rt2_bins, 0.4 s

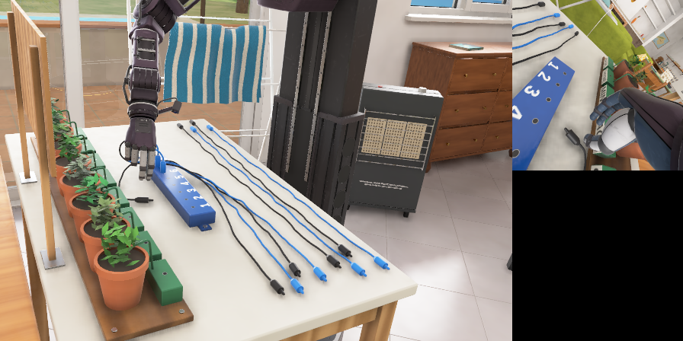R 482 5 76, 9 -2 -100, 51 86 3, 22, tips 13 23 104, 20 56 106, 5 57 105, -8 33 55, -18 32 50. Base. Camera 1025 857 536, -66 -63 -40, -72 69 9

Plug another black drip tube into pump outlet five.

0 137 121 122 151 154 109 255 129 135 125 128 123 126 128 123 126 128 128 127 128 128 127 128 128 128
